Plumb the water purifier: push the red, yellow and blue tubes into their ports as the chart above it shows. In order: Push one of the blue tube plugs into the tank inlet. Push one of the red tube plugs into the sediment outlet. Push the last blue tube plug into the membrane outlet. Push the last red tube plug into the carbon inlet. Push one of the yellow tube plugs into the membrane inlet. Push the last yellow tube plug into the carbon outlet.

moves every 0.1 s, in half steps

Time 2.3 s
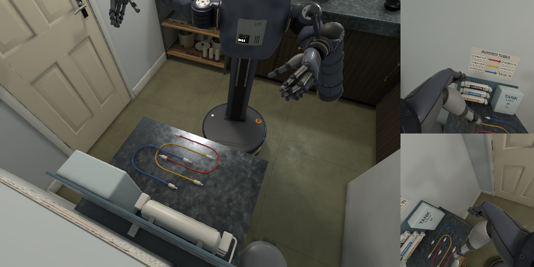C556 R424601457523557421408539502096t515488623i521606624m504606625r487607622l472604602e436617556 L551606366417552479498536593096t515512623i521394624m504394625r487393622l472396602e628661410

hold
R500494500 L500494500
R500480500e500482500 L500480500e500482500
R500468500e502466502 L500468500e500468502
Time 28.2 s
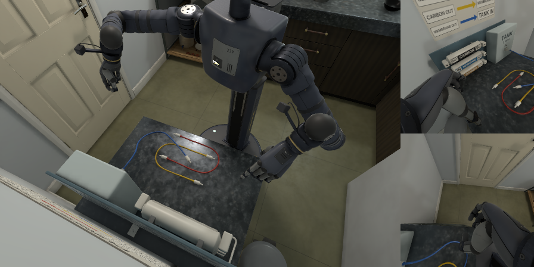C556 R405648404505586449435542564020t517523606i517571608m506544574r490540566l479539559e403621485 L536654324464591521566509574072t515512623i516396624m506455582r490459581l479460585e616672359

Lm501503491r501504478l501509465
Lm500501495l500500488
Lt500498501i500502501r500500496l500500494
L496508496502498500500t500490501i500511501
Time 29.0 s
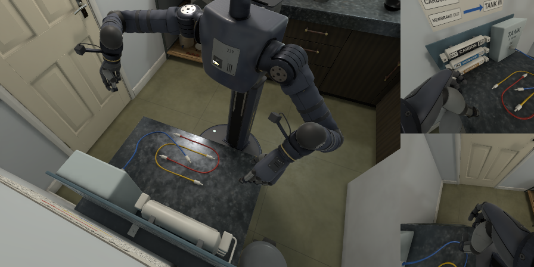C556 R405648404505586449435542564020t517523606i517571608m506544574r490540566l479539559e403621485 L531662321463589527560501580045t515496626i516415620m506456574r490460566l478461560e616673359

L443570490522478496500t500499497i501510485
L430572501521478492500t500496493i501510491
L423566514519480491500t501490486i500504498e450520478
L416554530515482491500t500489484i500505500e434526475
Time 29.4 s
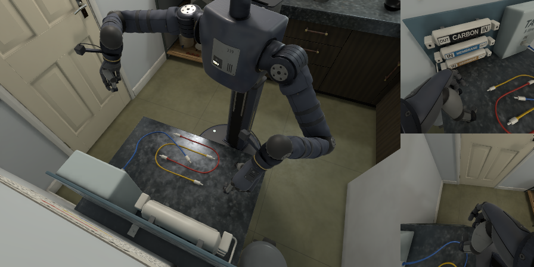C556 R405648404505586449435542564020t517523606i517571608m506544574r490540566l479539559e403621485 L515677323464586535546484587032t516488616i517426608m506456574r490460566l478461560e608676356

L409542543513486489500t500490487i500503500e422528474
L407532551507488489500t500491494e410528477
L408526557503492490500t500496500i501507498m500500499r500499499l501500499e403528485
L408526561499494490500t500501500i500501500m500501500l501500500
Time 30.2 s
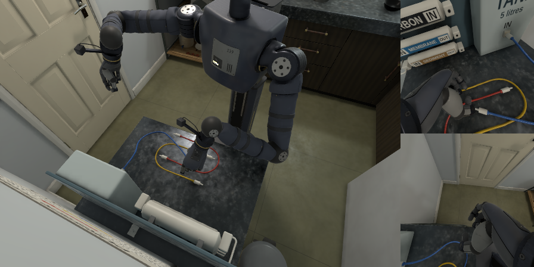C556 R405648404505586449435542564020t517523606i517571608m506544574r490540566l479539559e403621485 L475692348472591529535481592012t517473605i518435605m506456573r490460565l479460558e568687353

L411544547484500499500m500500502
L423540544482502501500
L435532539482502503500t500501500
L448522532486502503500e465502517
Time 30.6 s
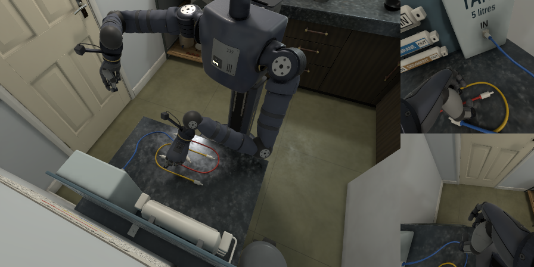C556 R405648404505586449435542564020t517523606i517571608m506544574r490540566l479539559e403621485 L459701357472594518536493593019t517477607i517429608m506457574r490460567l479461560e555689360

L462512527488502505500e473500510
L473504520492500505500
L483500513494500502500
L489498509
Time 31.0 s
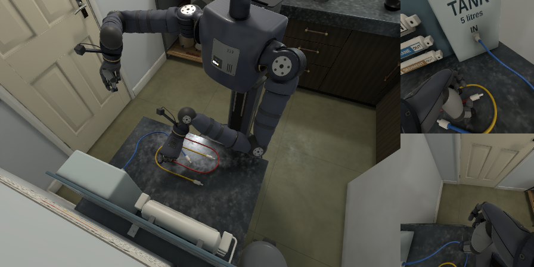C556 R405648404505586449435542564020t517523606i517571608m506544574r490540566l479539559e403622485 L453702360470595512537500593020t517477607i517429608m506457574r490460567l479461560e550689362

L496500504
L500500502
hold
L500500500
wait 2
L502506500500502502500
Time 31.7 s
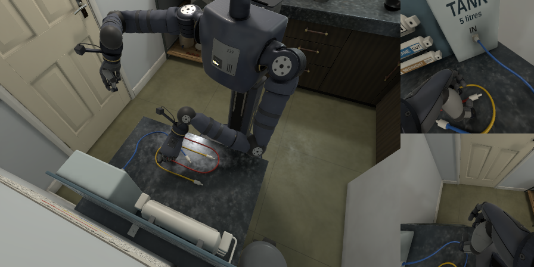C556 R405648404505586449435542564020t517523606i517571608m506544574r490540566l479539559e403622485 L453702361470595512537500593020t517477607i517429608m506457574r490460567l479461560e549690362

L502512500500504506500
L502518500503506508500
L502524498503506510500
L502528498503506508500
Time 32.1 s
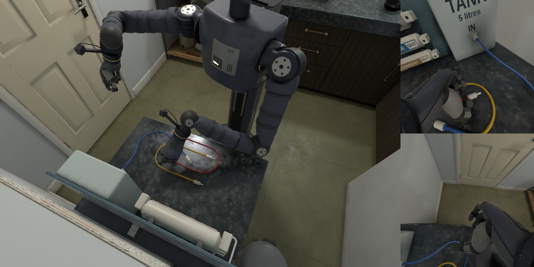C556 R405648404505586449435542564020t517523606i517571608m506544574r490540566l479539559e403622485 L453705361465593515540500591020t517477607i517429608m506457574r490460567l479461560e554691363

L502528500502504506500
L498526500
L498522500
L498516502
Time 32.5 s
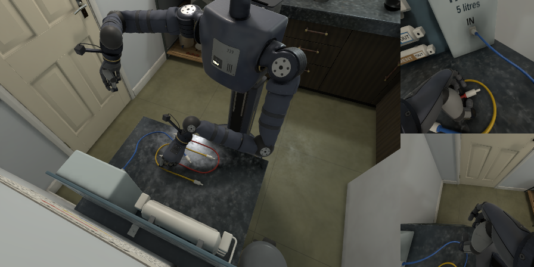C556 R405648404505586449435542564020t517523606i517571608m506544574r490540566l479539559e403622485 L453711361463592517542500591020t517477607i517429608m506457574r490460567l479461560e558692364

L498514502
L498508500
L500504500
hold
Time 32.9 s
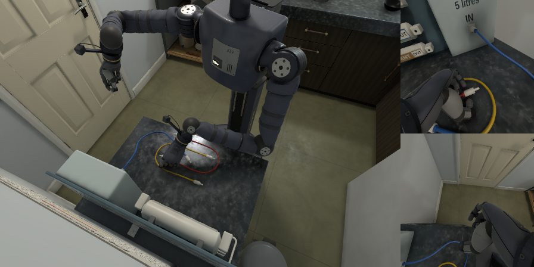C556 R405648404505586449435542564020t517523606i517571608m506544574r490540566l479539559e403622485 L452713361463592517542500591020t517477606i517429608m506457574r490460567l479461560e558692364

hold
Lt500495500i500505500
hold
Li500505500
Li501505500
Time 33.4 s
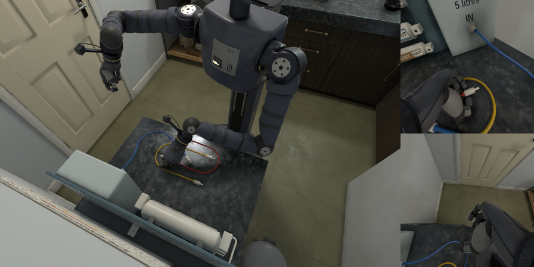C556 R405648404505586449435542564020t517523606i517571608m506544574r490540566l479539559e403622485 L452713361463592517542500591013t517473606i517434608m506457574r490460567l479461560e558692364

Li501505500
Lt500498500i501505500
Lt500497500i500505500
Lt500496500i500505500
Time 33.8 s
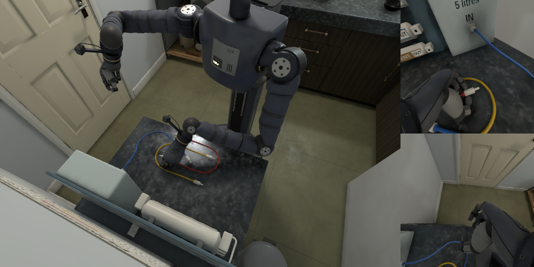C556 R405648404505586449435542564020t517523606i517571608m506544574r490540566l479539559e403622485 L452713361463592517542500591008t518471606i518440608m506457574r490460567l479461560e558692364

Lt500496500i500505500
Lt500496500i501505500
Lt500498499i501503498r500500499
Lt501486493i503514491m500500498r500500497l500500498
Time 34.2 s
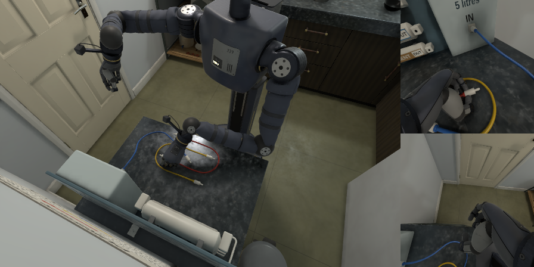C556 R405648404505586449435542564020t517523606i517571608m506544574r490540566l479539559e403622485 L452713361463592517542500591004t518469607i519442608m506457574r490460566l479461560e558692364

Lt503476485i505522482m500500497
Lt503478486i504520485m500500497r500500497l501500497
Lt503481490i504518489m500500497r500500497l501499497e501490482
Lt502486493i503514493m500500497e499474454
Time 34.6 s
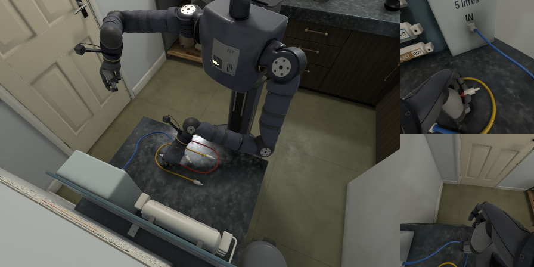C556 R405648404505586449435542564020t517523606i517571608m506544574r490540566l479539559e403622485 L452713361463592516542500591001t518466606i519443607m506457571r491460562l479461556e558691363

Lt502487494m500500497r500500497l501500498e497462434
Lt502487493m500500497r500500497l500500498e493454430
L500500500e489450435
Lt501486492i503515491m500500497r499500497l500500498e487448439
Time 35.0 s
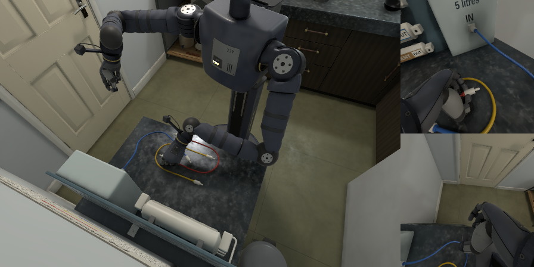C556 R405648404505586449435542564020t517523606i517571608m506544574r490540566l479539559e403621485 L452713361463592516542501591002t518466606i518443608m506457567r491460559l479460554e556682349

Lm500500497l500499498e484446443
Lm500500497r500499498e480444447
Lt502487493m500499498l500499498e478442451
Le477440456
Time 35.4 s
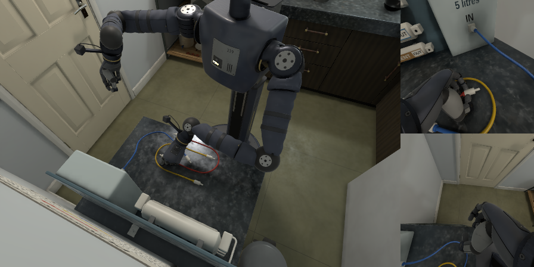C556 R405648404505586449435542564020t517523606i517571608m506544574r490540566l479539559e403621485 L452713361463591516542501591002t518466606i519443608m506456564r491459557l479459552e552670337

L500496500m500499499r499499499l500499499e482452469
L500488500e491474485
L500476498
L502466496500498500500r500498499
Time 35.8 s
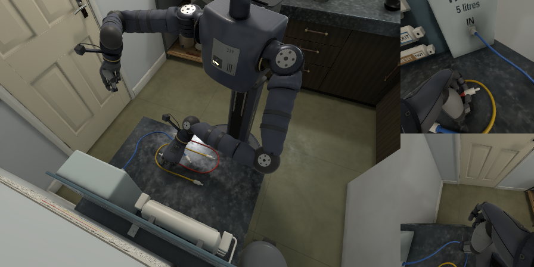C556 R405648404505586449435542564020t517523606i517571608m506544574r490540566l479539559e403621485 L452710361463591516542501591002t518466606i519443608m506455563r490458556l478458551e549663332

L505458490504490500500
L509456481508476497500
L512462475510462495500e482492499
L512470471512452493500t502485492i503516490e472488500
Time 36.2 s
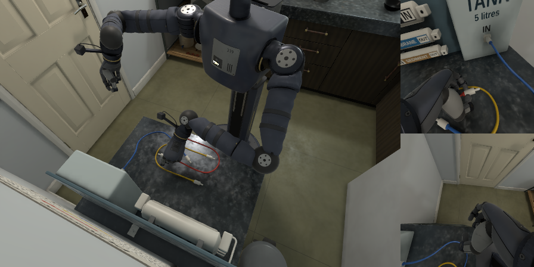C556 R405648404505586449435542564020t517523606i517571608m506544574r490540566l479539559e403621485 L455701356462591514521494598002t518466606i519443608m506455563r490457556l478458551e548661332

L512478469514446495500e472494504
L512486471516446497500t503482490i504518488e477506512
L512492469516446499500t503479487i505521485e483512515
L512494469516444501500t503480488i505520486m500499499e483512515
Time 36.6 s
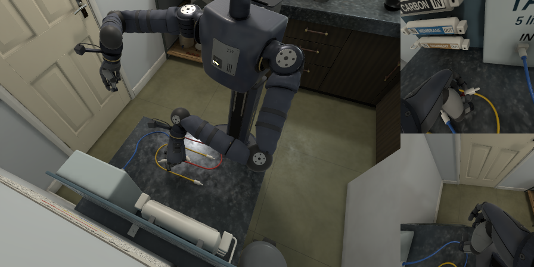C556 R405648404505586449435542564020t517523606i517571608m506544574r490540566l479539559e403621485 L457698349459591508479482596002t518466606i518443608m506455563r490457556l478458551e543661334

L512498467516444501500t502484491i504516490m500499498r500500499l500499499
L510500467514446503500t502487493i503514492
L509500465514446505500m500500499
L509502463515444507500m500500501
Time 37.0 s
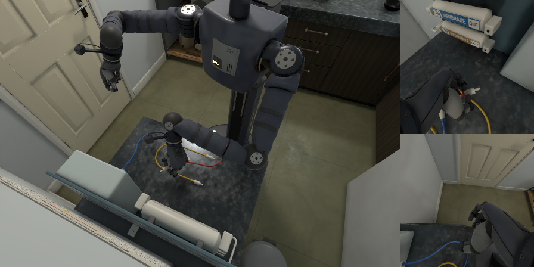C556 R405648404505586449435542564020t517523606i517571608m506544574r490540566l479539559e403621485 L459698341454589501443470576003t518466606i518443608m506454561r490457555l478457550e540665337

L509504459513444509500
L507506455509446509500
L502506450509452509500
L500508448507460510500
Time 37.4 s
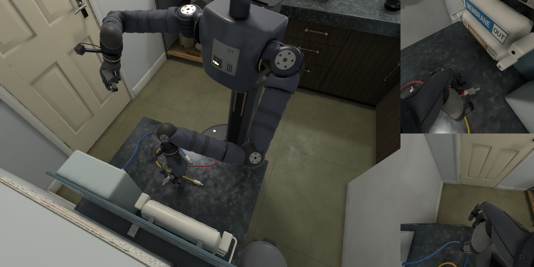C556 R405648404505586449435542564020t517523606i517571608m506544574r490540566l479539559e403621485 L460699330450586489421460546003t518466606i518443608m506454562r490457555l478457550e539668340

L496508450505472508500
L492508452502486504500
L491506461
L492504475498498500500
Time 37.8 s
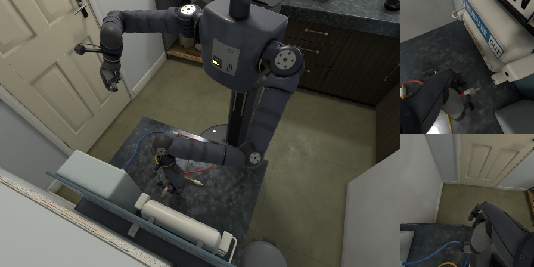C556 R405648404505586449435542564020t517523606i517571608m506544574r490540566l479539559e403621485 L458701320449585485418457537003t518466606i518443608m506454562r490457555l478457550e538667340

L495502484
L497502492
hold
hold
L500500500
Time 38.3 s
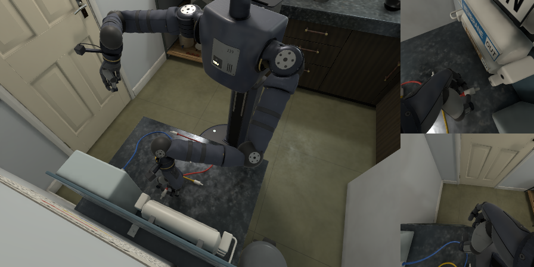C556 R405648404505586449435542564020t517523606i517571608m506544574r490540566l479539559e403621485 L457701319449585484418458537003t518466606i518443608m506454562r490457555l478457550e537667340

hold
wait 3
L498498494
L497498490500498500500
L495500484500496500500
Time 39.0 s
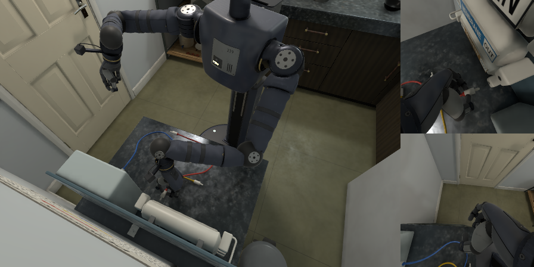C556 R405648404505586449435542564020t517523606i517571608m506544574r490540566l479539559e403621485 L457701317449585484417458537003t518466606i518443608m506454562r490457555l478457550e537666340

L493500480500494500500
L493498480500494500500
L495498482
L495498484
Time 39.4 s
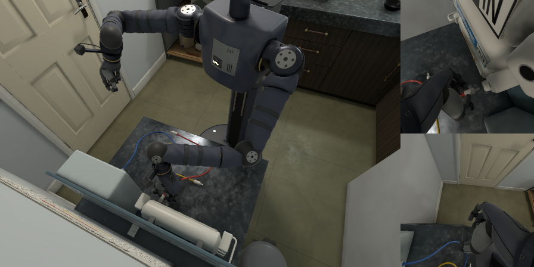C556 R405648404505586449435542564020t517523606i517571608m506544574r490540566l479539559e403621485 L455701313450585482416458534003t518466606i518443608m506454562r490457555l478457550e535665340

L495500486
L495500488
L495498490500498500500
L495498490500496500500
